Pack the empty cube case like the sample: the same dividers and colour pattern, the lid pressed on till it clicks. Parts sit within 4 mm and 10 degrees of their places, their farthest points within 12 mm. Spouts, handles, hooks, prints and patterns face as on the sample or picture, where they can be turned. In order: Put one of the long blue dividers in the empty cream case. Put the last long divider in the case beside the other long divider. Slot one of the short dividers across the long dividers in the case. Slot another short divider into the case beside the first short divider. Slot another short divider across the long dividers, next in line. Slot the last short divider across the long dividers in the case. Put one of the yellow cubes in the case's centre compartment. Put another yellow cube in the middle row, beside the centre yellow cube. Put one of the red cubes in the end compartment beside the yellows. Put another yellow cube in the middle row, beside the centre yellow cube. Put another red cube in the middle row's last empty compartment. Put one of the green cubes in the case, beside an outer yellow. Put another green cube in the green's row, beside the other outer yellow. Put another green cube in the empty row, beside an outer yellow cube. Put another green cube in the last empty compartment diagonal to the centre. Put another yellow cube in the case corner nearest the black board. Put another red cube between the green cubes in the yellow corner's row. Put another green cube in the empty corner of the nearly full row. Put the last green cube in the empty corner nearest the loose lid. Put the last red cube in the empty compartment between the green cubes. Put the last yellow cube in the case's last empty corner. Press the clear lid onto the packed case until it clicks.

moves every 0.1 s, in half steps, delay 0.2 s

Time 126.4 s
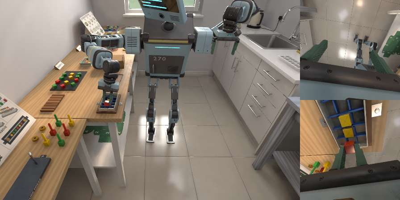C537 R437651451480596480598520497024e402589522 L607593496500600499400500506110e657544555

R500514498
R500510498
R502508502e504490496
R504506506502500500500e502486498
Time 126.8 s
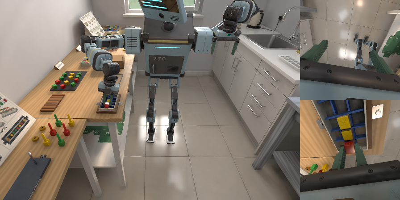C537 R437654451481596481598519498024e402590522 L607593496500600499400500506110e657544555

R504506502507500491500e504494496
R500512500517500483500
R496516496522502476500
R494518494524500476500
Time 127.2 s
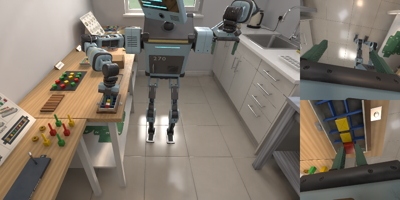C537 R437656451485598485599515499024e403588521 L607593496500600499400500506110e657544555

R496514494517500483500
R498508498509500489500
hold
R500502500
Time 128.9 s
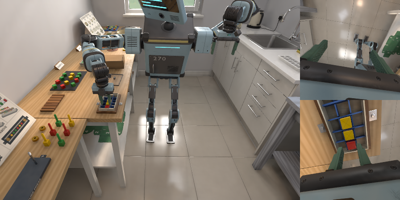C537 R435651452501600500600499500034e404588520 L607593496500600499400500506110e657544555

R429480577502506500500
R429492579502506500500
R429498579500508500500
R427500579500508500500
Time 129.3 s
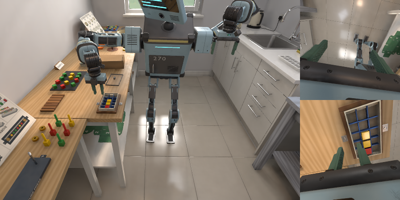C537 R421645467501600501600499495034e394587535 L607593496500600499400500506110e657544555

R428500581502506500500
R430500581502506502500
R429500579500508500500
R429500579500508500500
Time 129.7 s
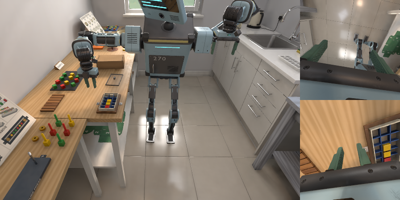C537 R406645484501600500599499489034e387592556 L607593496500600499400500506110e657544555

R430500581502506500500
R429500579502506500500
R429500579502508500500e509536572
R429498579500508502500e513530569
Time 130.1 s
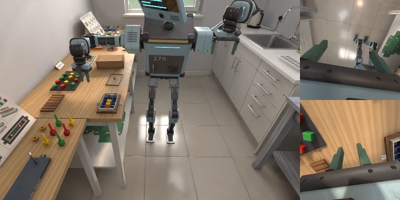C537 R390645502501600500599499484034e385602575 L607593496500600499400500506110e657544555

R428500581500506502500e514526561
R429500579500506500500e516524557
R431500579500508500500e516506553
R429502579502508500500e516490553
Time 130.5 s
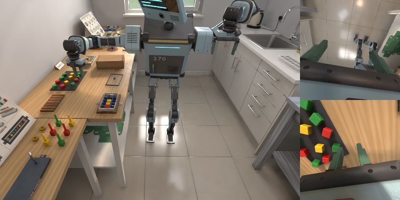C537 R374645519500600500598500479034e388609590 L607594496500600499400500506110e657544555

R429502579502506500500e515492545
R431502579500506500500e515500537
R431506577500508502500
R437518569500506502500
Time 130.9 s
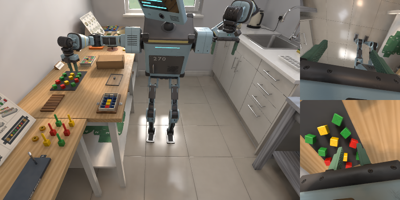C537 R359645537501600500596499474034e391610601 L607593496500600499400500506110e657545555

R452528556500504500500
R471532536500504500500
R487528515
R496518502
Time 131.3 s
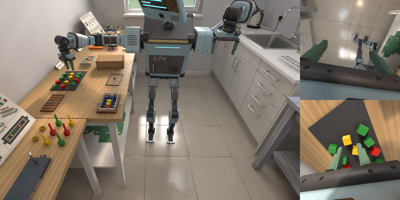C537 R347649550501600500595499469034e394611607 L607593496500600499400500506110e657544555

R500508498
hold
hold
hold
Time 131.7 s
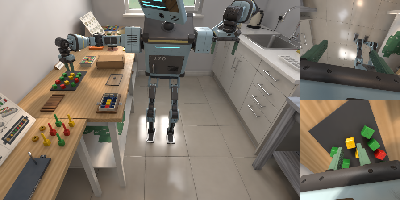C537 R346653551500600500595500469034e395612608 L607593496500600499400500506110e657544555

R500510500500498500500
R502522500500496500500
R502526500
R500526500500498500497
R500520500
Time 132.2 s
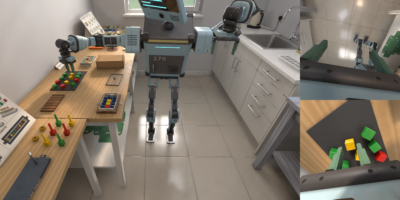C537 R346656551500600500596500470034e395612608 L607593496500600499400500506110e657544555

R500510500500500500497
R500504500
R500502500500500500497
R500500500
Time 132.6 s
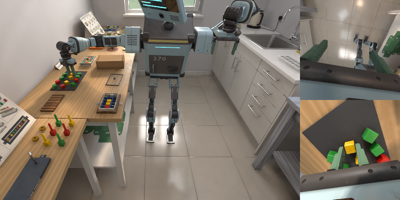C537 R346659551500600500596500471029e395613609 L607593496500600499400500506110e657544555

R500500500500500500497
hold
R500500500500500500497
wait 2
R500490500
R500476498
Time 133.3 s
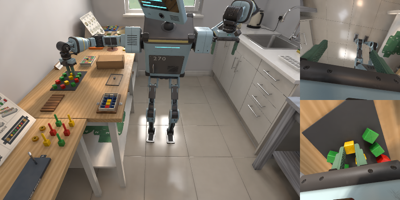C537 R346659551500600500596500471024e395613609 L607593496500600499400500506110e657544555

R504458496
R509444491
R534446471502498502500
R558460448504494504500
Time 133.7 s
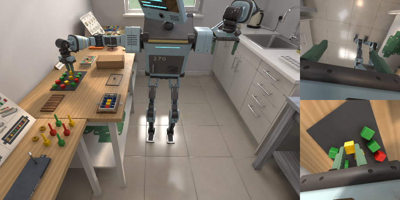C537 R346653551500600500596500471024e395612608 L607593496500600499400500506110e657544555

R572476435506492506500
R575488432506492506500
R577496430504494504500
R579500430504494504500
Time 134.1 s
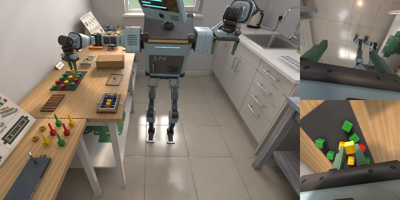C537 R359645539496600503597504475024e393610605 L607593496500600499400500506110e657544555

R579500430506492504500
R577500432506492504500
R577500432504494504500
R577500430504494504500
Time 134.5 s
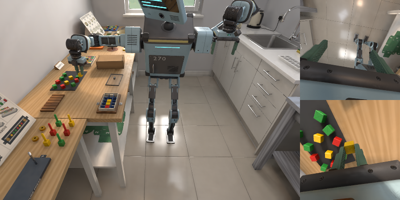C537 R377645524493599507598508481024e389608596 L607593496500600499400500506110e657544555

R577500430506492504500
R579500430506492504500
R579500430504494504500
R577500430504494504500
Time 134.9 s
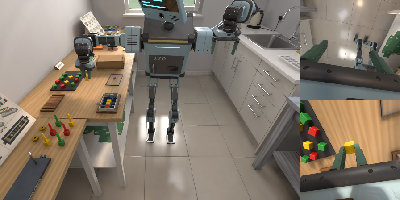C537 R394645510489599511598512486024e386602580 L607593496500600499400500506110e657544555

R577500432506492504500
R579498430504492504500
R579500430504492504500
R579500432504494504500
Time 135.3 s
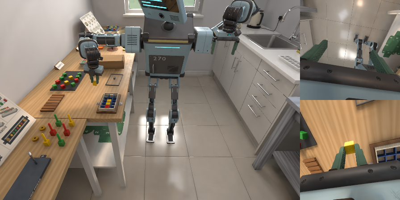C537 R411645495486598515598516492024e386595558 L607593496500600499400500506110e657544555

R577502432506494504500
R574506435506494502500
R564512443504494502500e552472418
R549518456502494502500e544474441
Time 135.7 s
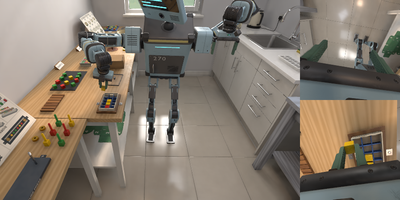C537 R428645480482597519598519498024e394588535 L607593496500600499400500506110e657544555

R526520476e524492468
R508520493e507508487
R498514500
hold
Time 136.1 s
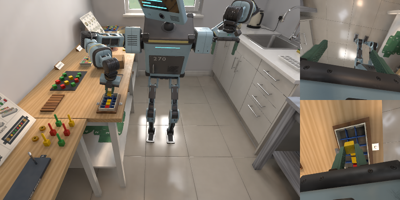C537 R437649472480596520598520502024e403584522 L607593496500600499400500506110e657545555

hold
hold
R500506500502500500500
R500512500504502500500
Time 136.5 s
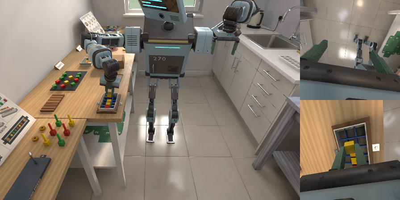C537 R437650472481596520598519501024e403585522 L607593496500600499400500506110e657544555

R500516500
R500516500
R500516502
R500512502
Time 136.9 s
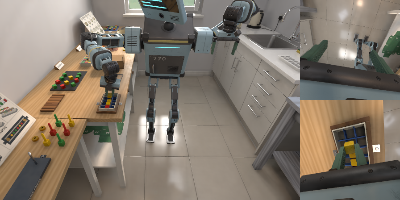C537 R437653472481596522598519501024e403585521 L607593496500600499400500506110e657544555

R502508498
R506506494498500498500
R502510498491500493500
R496512502483500483500
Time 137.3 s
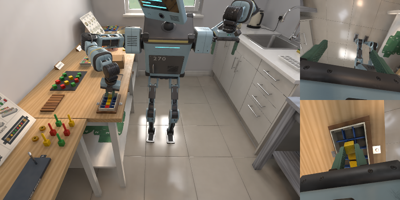C537 R437655472481596521598519501024e404586520 L607593496500600499400500506110e657544555

R494516506476500478500
R494516506476500478500
R496514504483500483500
R498508502489500491500
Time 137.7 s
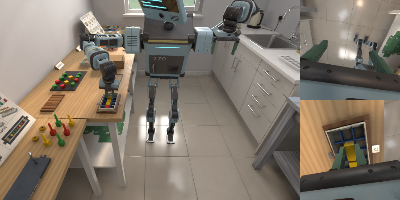C537 R437658473494599508600507499024e398588527 L607593496500600499400500506110e657544555

R500504500
R500502500500500498500
hold
hold
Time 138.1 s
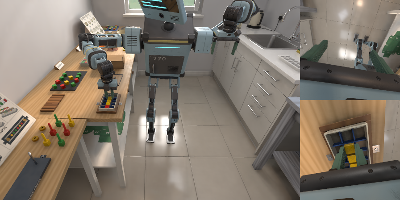C537 R436660473500600501600500499024e394590534 L607593496500600499400500506110e657544555

R500502500500500500510
hold
hold
hold
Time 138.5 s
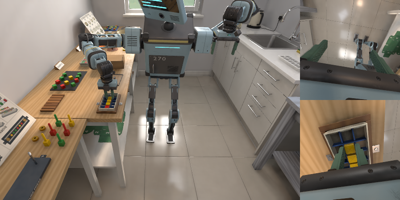C537 R436660473501600501600499499033e394590534 L607593496500600499400500506110e657544555

R500494500
R500486500
R496470502
R490450505e495494512
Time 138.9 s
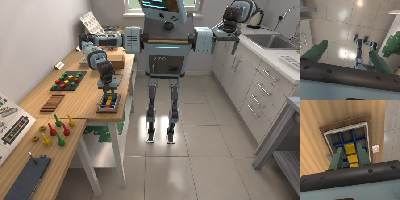C537 R436659473501600502600500499034e394590534 L607593496500600499400500506110e657544555

R471444514500502500500
R444450526500504500500
R422462538500506500500
R411478544500506500500
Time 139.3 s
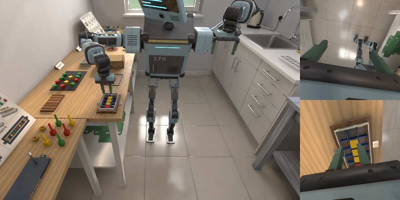C537 R432649475500600501600500498034e393589538 L607593496500600499400500506110e657544555

R407492545500506500500
R407498545502506500500
R407500545502508502500
R407500547500508502500
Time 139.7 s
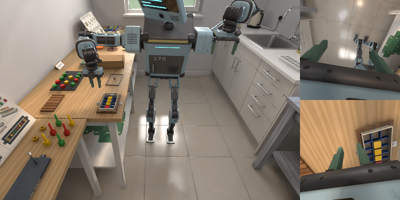C537 R412645484501600501600499493034e387592554 L607593496500600499400500506110e657544555

R407500545500506500500
R407500545500506500500
R407500545500506500500
R407500547500506500500
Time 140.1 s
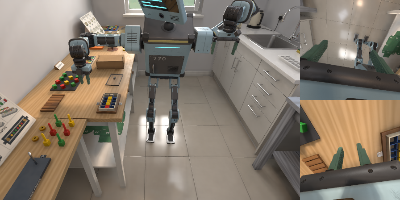C537 R392645494501600501599499488034e385598568 L607593496500600499400500506110e657544555

R407500547500508502500
R407500545500508502500e500508528
R407500545500506502500
R407500545500506502500
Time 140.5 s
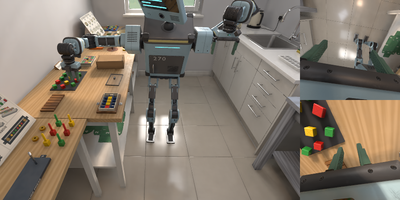C537 R371645504501600500599499483034e385603577 L607593496500600499400500506110e657544555

R409498545500506500500
R409498545500506500500
R409502543500508502500
R409508543500508502500
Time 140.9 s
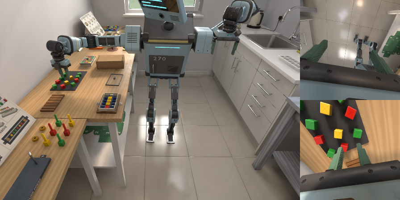C537 R351645514501600500598499478034e386604580 L607593496500600499400500506110e657544555

R420516538500506502500
R438528529
R461532517500502502500
R482526505
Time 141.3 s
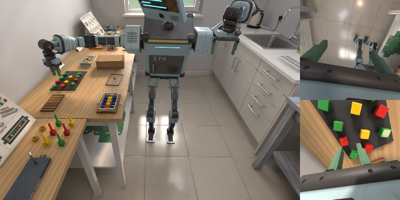C537 R333648523501600500596499473034e385603577 L607593496500600499400500506110e657544555

R496516500
R500508500
hold
hold
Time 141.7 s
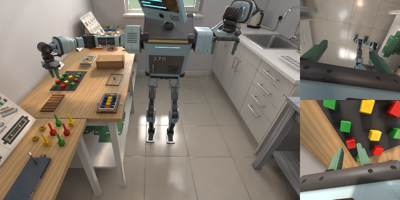C537 R329653524500600500596500473034e385602575 L607593496500600499400500506110e657544555

hold
R502510498
R504522496500502500500
R502528496
R502528498498502500497
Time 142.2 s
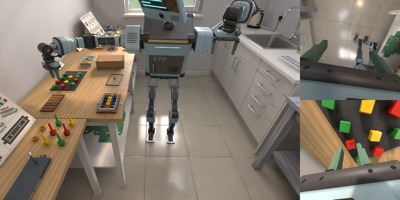C537 R329654524500600500596500473034e385602576 L607593496500600499400500506110e657544555

R500520500
R500512500500500500497
hold
R500502500500500500497
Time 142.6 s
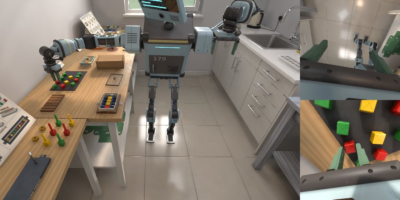C537 R330659523500600500596500472028e385603576 L607593496500600499400500506110e657544555

hold
R500500500500500500497
hold
R500496500
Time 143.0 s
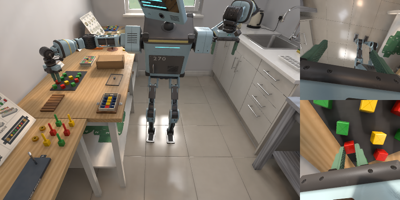C537 R330660523500600500596500472024e385603576 L607593496500600499400500506110e657544555

R500486500
R502470500
R508448497
R525438490502498500500
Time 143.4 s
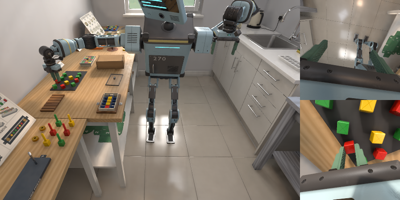C537 R330658523500600500596500472024e385603576 L607593496500600499400500506110e657544555

R556450476504496502500
R584466464504494506500
R595482459506492506500e499500518
R599494457506492504500e500494506
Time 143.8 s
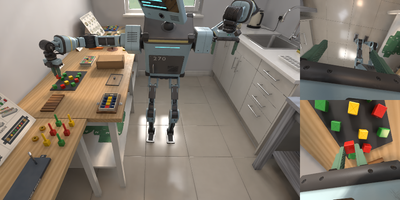C537 R338647520498600501596502474024e385603578 L607593496500600499400500506110e657544555

R603500457506492504500
R603502457506492504500
R603502457506492504500
R603502457506492504500
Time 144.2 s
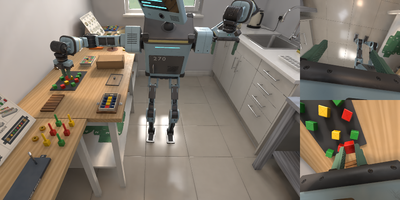C537 R360644511493600506598508480024e386604580 L607593496500600499400500506110e657544555

R601500457506494504500
R601500457506494504500
R601500457506492504500
R601502459506492504500
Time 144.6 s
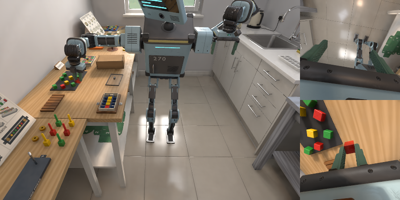C537 R382645502489599510598512485024e385601573 L607593496500600499400500506110e657544555

R603500459506492502500
R603500457506492502500
R601500457506494504500e520472412
R601502459506494504500e528476410
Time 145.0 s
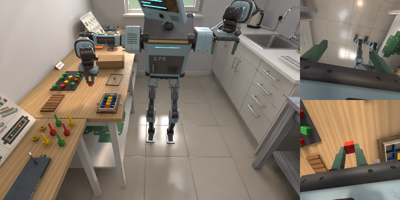C537 R405645493486598514599515492024e386594559 L607593496500600499400500506110e657544555

R601504459506492504500e535476407
R595506459506492504500e540480411
R580514466504494502500
R558522476502496502500
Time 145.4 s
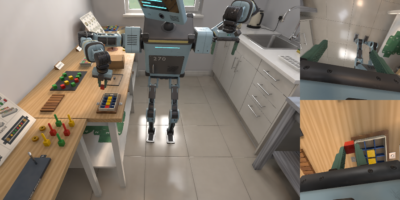C537 R427645484482597518598519499024e392588539 L607593496500600499400500506110e657545555

R529524488
R508520495e505498492
R498510500500500498500e500494502
hold
